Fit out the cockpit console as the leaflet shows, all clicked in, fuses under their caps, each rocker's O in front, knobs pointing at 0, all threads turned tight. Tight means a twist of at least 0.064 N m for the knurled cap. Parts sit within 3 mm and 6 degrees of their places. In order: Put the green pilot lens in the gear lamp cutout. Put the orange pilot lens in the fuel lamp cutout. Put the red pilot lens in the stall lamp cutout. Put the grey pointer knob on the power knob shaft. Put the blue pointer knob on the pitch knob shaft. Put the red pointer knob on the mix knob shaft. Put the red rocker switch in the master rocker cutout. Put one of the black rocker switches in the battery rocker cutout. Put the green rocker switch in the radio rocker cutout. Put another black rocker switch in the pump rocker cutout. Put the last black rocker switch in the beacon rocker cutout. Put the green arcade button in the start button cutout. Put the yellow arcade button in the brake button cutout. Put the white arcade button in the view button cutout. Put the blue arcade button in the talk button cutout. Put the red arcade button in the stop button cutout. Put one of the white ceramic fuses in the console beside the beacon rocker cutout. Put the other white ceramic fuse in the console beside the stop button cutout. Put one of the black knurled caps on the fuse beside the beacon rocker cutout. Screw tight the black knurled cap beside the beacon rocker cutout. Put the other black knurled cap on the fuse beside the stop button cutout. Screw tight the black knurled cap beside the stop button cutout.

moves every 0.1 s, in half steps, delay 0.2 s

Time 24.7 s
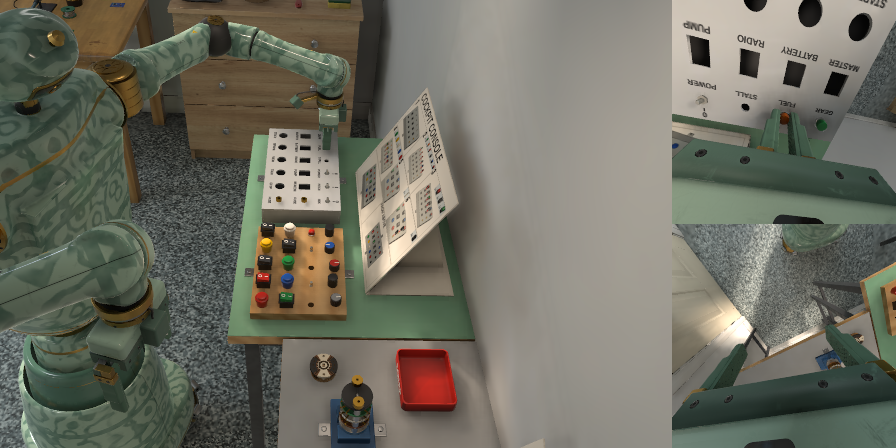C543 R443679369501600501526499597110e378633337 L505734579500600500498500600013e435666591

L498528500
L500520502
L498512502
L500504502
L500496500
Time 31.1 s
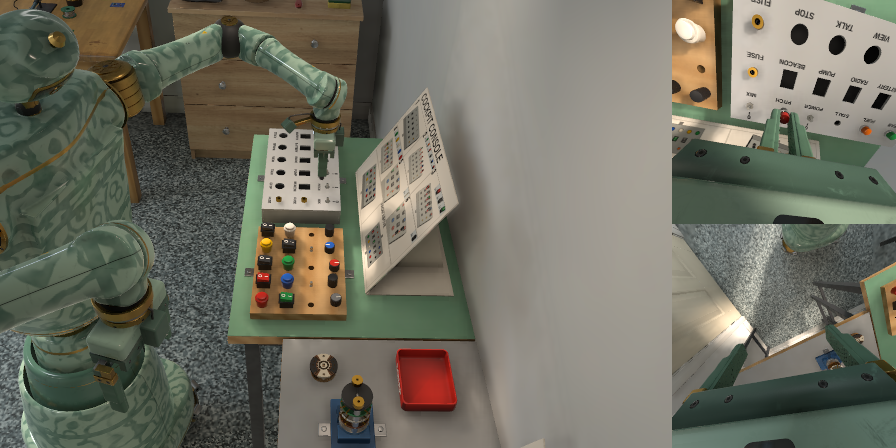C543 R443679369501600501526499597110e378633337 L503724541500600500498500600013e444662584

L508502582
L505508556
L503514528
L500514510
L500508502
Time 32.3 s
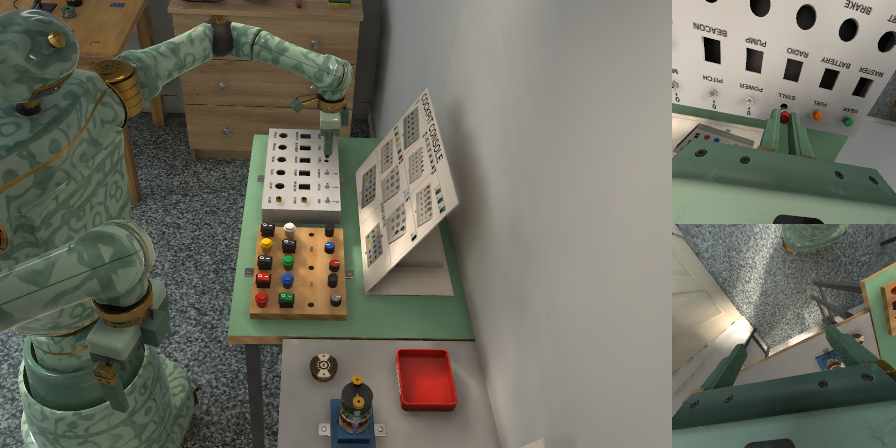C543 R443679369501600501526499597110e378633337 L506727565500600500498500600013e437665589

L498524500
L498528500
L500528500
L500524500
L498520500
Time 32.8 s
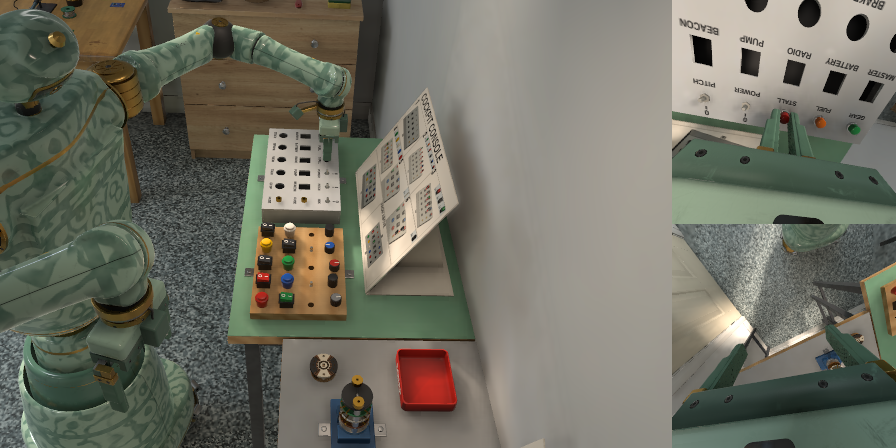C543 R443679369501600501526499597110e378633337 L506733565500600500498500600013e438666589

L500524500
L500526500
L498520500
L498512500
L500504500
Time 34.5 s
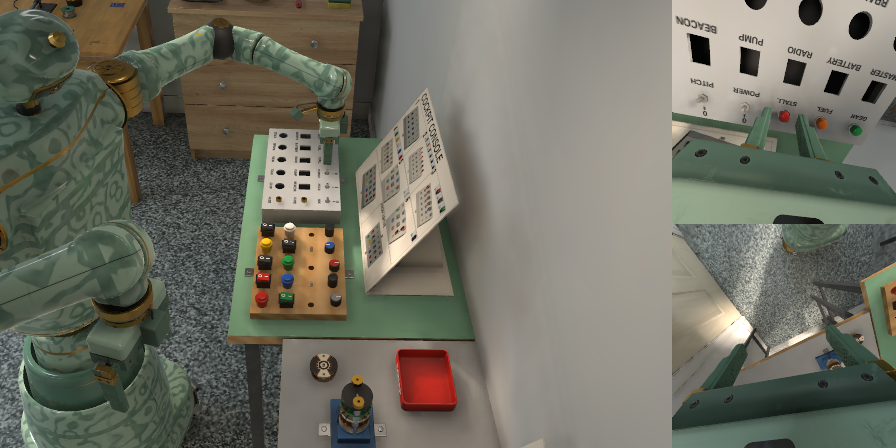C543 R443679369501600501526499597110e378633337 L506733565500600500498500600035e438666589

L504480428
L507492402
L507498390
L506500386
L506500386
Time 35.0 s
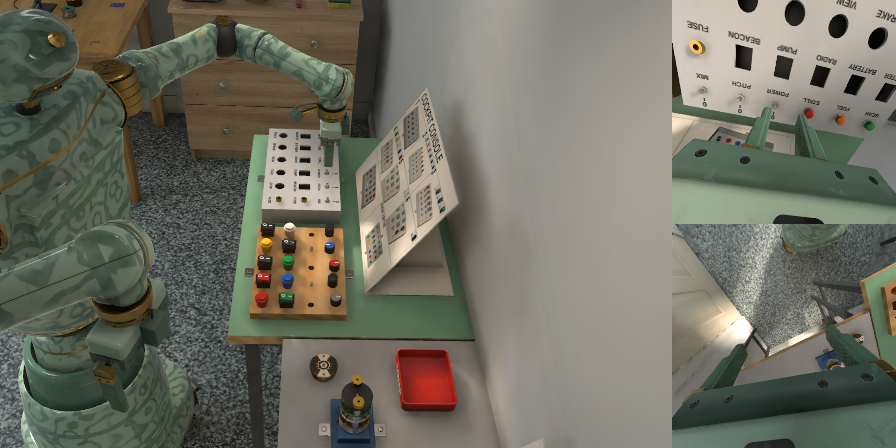C543 R443679369501600501526499597110e378633337 L506727552500600500498500600035e442663586

L506498384
L506498384
L506498384e551490433
L506500386e549488428
L506498386e546492422
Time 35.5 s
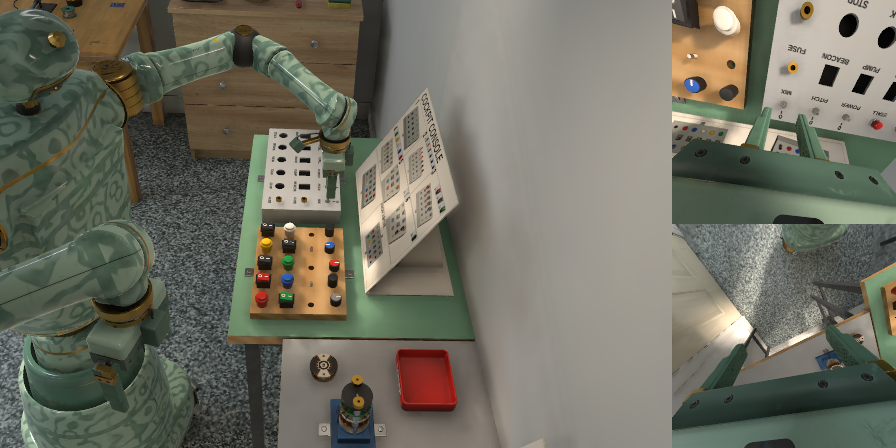C543 R443679369501600501526499597110e378633337 L508727522500600501498499600035e456662572

L506498386e542494416
L506498384
L506500384
L506500384500500498500
L506500384
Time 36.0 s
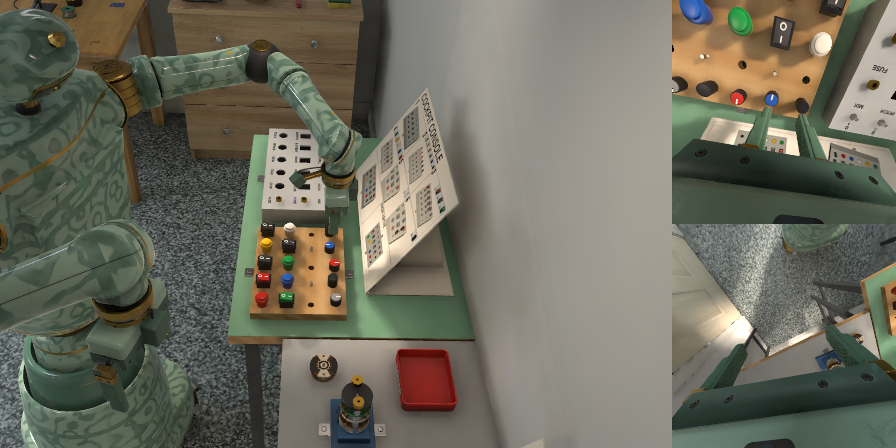C543 R443679369501600501526499597110e378633337 L509727492499600501497499600035e468660550

L506500386
L507502390498500498500
L505516406
L505530430
L504532462
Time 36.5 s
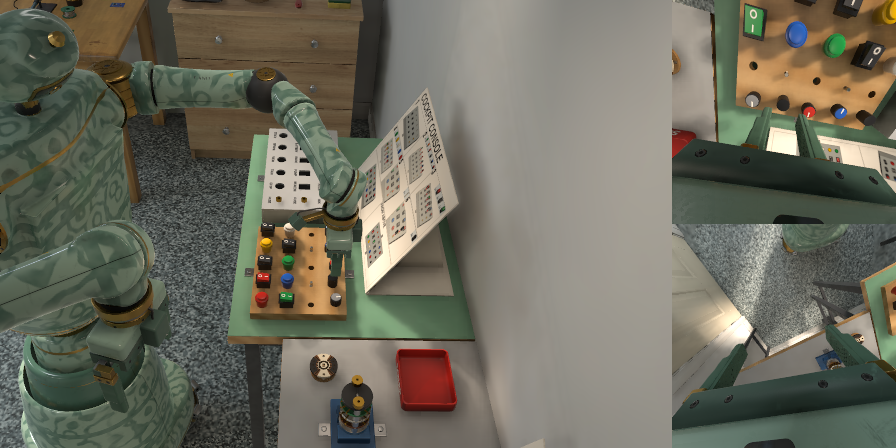C543 R443679369501600501526499597110e378633337 L510728462499600501497499600035e472662522

L503526488
L500516500
hold
hold
hold
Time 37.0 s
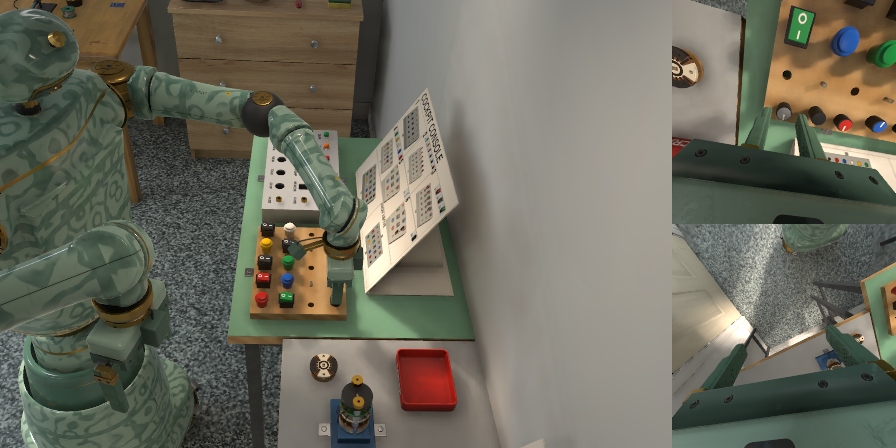C543 R443679369501600501526499597110e378633337 L511734452500600500497500600035e471667511

hold
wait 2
L500510502
L502522502
L500526502
L500520500
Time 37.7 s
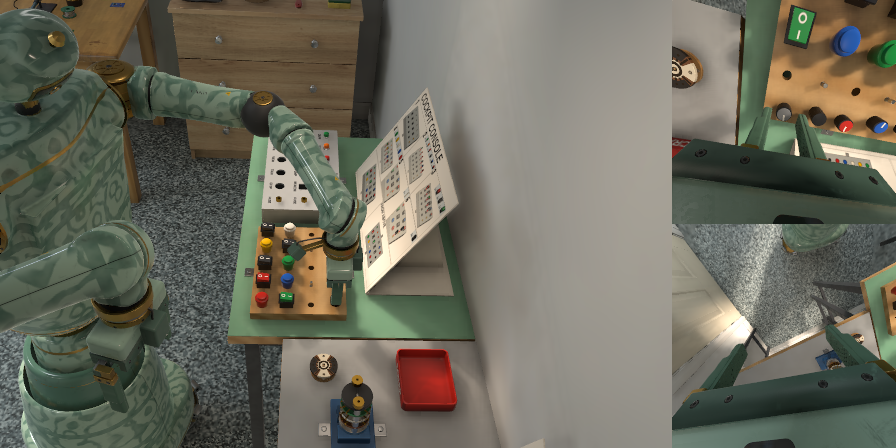C543 R443679369501600501526499597110e378633337 L511735452500600500497500600035e471667512

L500512500
hold
hold
hold
hold
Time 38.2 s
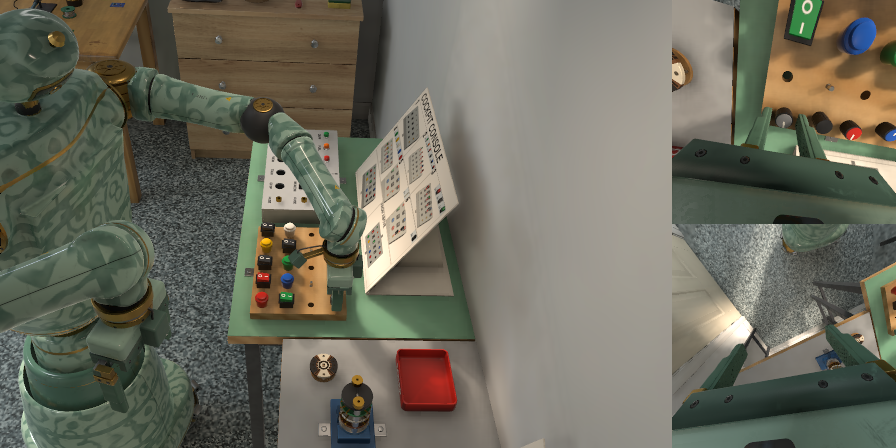C543 R443679369501600501526499597110e378633337 L511740452500600500497500600035e471670511

L498498500500500500465
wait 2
L500500502
L500488504
L498466506
L497448518
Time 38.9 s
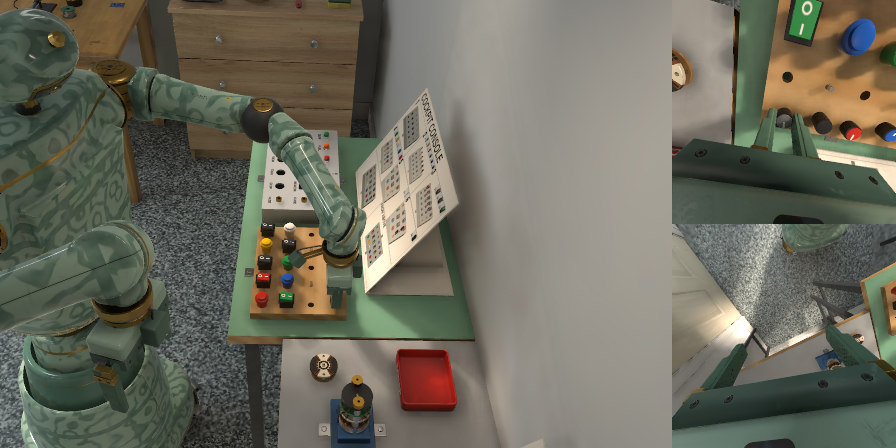C543 R443679369501600501526499597110e378633337 L511740452500600500497500600022e471670511

L496440540500502500500
L495448566e504458574
L494464590500502502500
L491482609
L492492617500504502500
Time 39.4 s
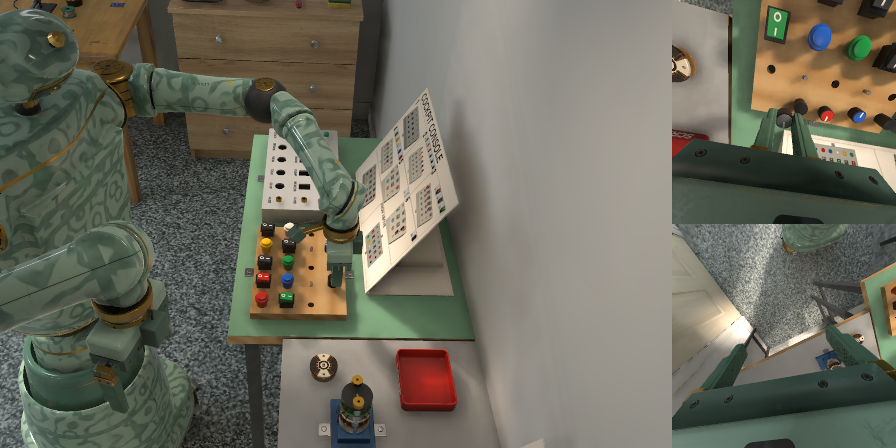C543 R443679369501600501526499597110e378633337 L511728460501600500498500600022e472662521

L492498617
L492500617502504502500
L490500617
L490500617502502502500
L492500617500504500500
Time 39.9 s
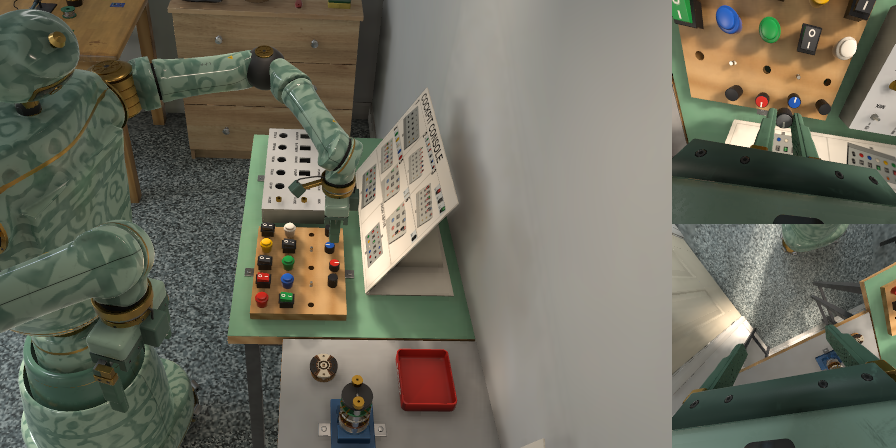C543 R443679369501600501526499597110e378633337 L509726489500600500501500600022e468660548

L492500617500504500500
L492500617
L490500617502502502500
L490500615500504502500
L492500615
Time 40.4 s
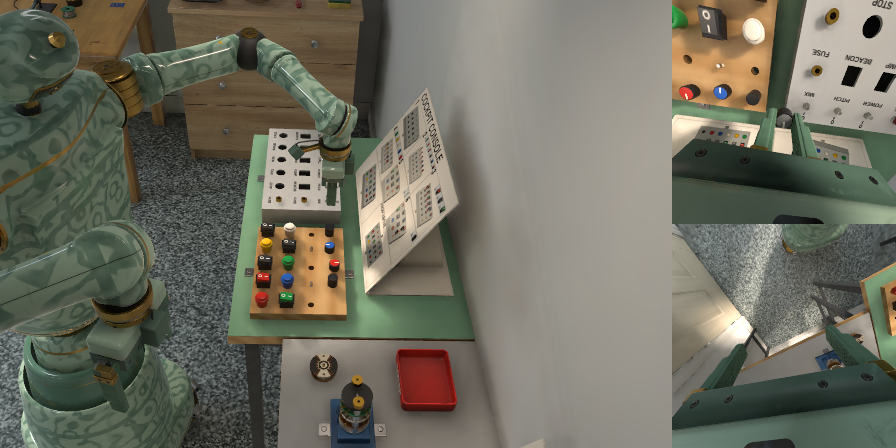C543 R443679369501600501526499597110e378633337 L508726519501600500504500600022e457662570

L493500606502502500500
L492502592502502500500
L493508566
L496514538
L499514514
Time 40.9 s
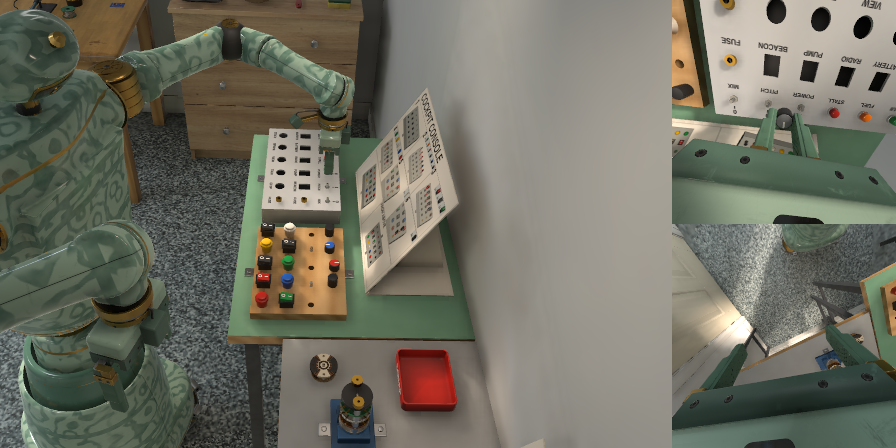C543 R443679369501600501526499597110e378633337 L506726547500600500506500600022e444664584

L500508504
L500502500
hold
hold
hold
L500502500
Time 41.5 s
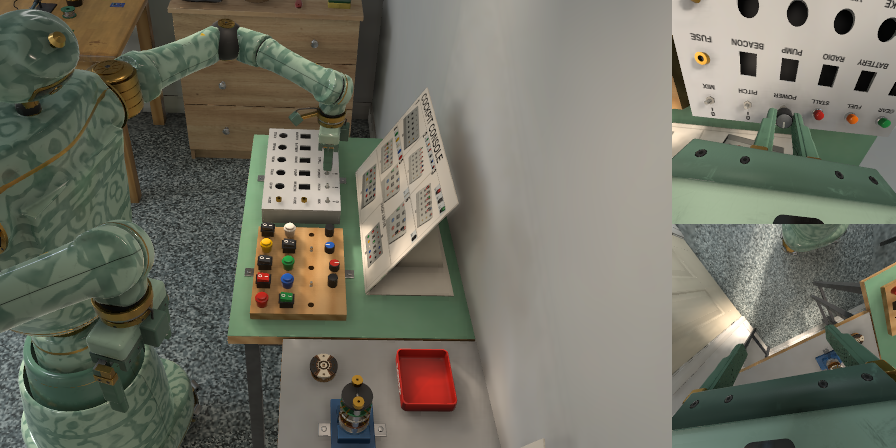C543 R443679369501600501526499597110e378633337 L506729552500600500506500600022e442665586

L500508500
L498520500
L498528498
L498528500
L500522500
L500524500
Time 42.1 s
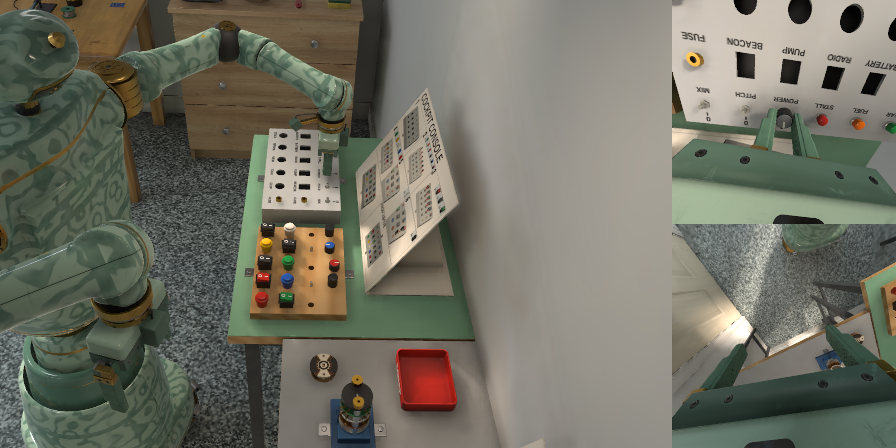C543 R443679369501600501526499597110e378633337 L506733552500600500507500600022e443666585

L500526502
L500520502
L500512502e504496498
L500504500
L500494500
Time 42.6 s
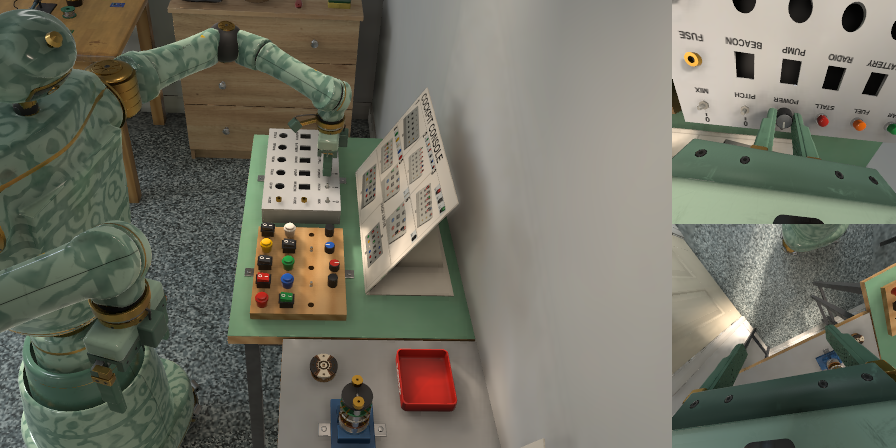C543 R442679369501600501526499597110e378633337 L506733552501600500506500600022e443666585

hold
L500492500
hold
hold
L500492500500500500513
hold
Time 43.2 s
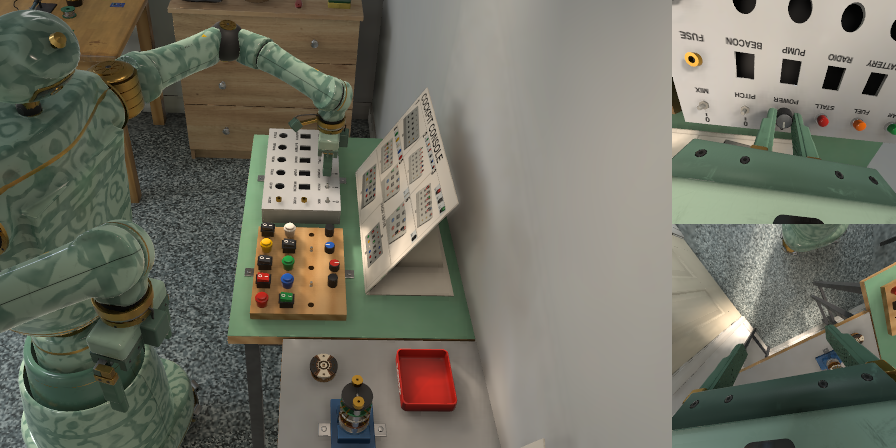C543 R443679369501600501526499597110e378633337 L506733552500600500507500600022e443665585

hold
hold
L500492500
L500474500
L500462490
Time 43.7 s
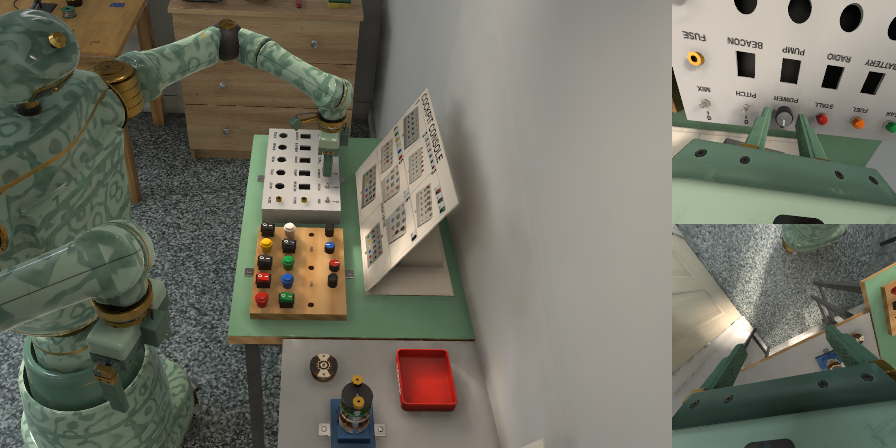C543 R443679369501600501526499597110e378633337 L506732552500600500507500600035e443665585

L499466472500498500500
L501476444
L504490418500498500500
L505496402500496500500
L505500396500496500500
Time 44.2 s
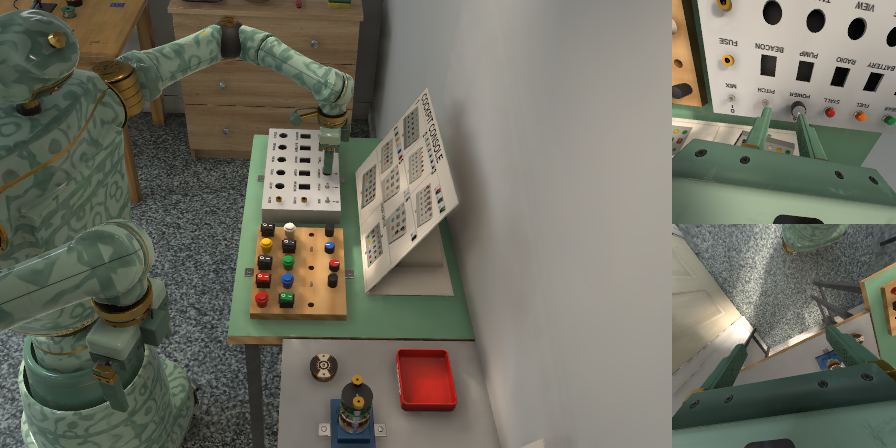C543 R443679369501600501526499597110e378633337 L506725544500600500506500600035e444663584

L503500396500496500500
L503500396500496500500
L503498396500494500500e545486438
L505498398e543486434
L505502398498496498500
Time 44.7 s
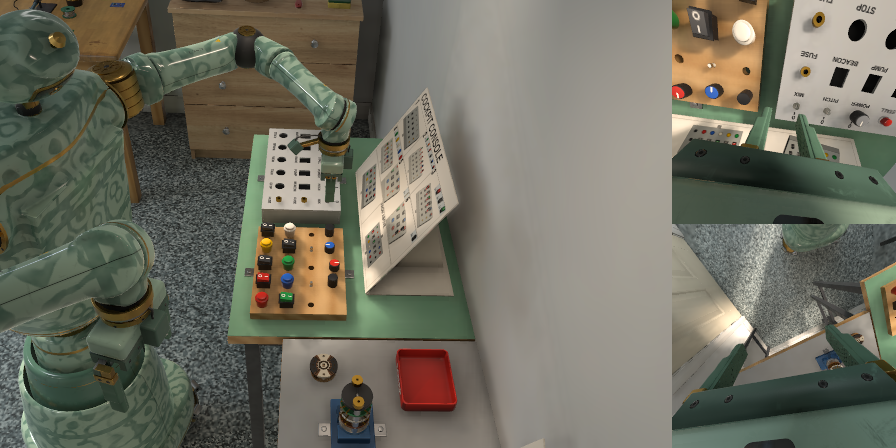C543 R443679369501600501526499597110e378633337 L507725517500600501502499600035e457661571

L503514400498496498500
L502526416
L501536444500498500500
L501538470
L499530488
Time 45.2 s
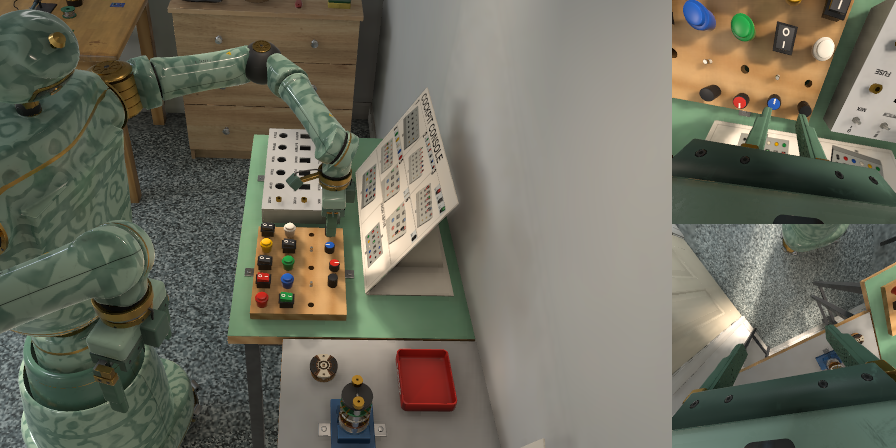C543 R443679369501600501526499597110e378633337 L508729492500600500498500600035e467661553

L498520498
hold
L500502502
hold
hold
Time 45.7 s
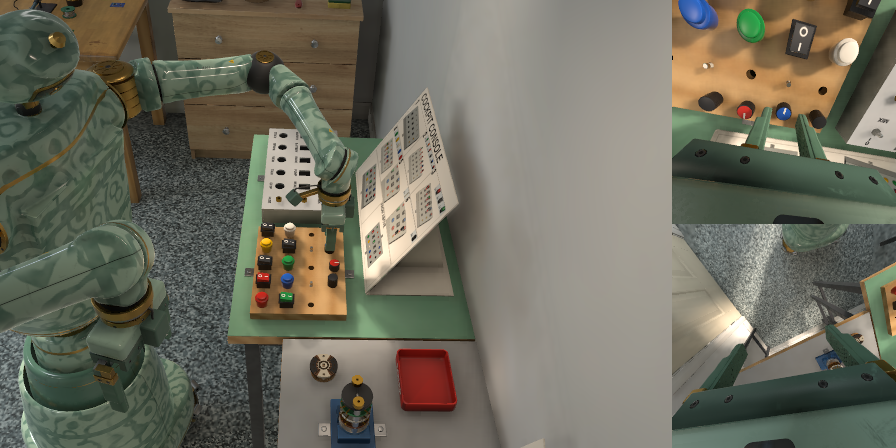C543 R443679369501600501526499597110e378633337 L508734490500600500498500600035e468664549

hold
L498510500
L498522500
L498526500
L498520500
L498512500
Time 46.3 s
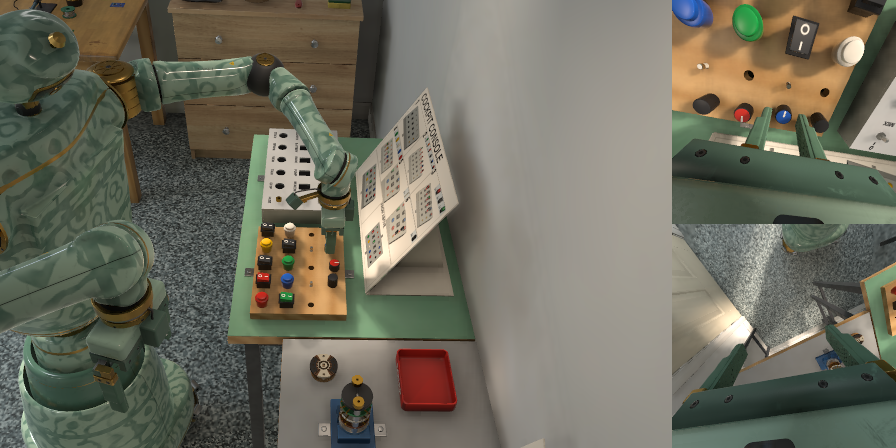C543 R443679369501600501526499597110e378633337 L508738490500600500498500600035e468666549

hold
L500500500
hold
hold
L498498500500500500465
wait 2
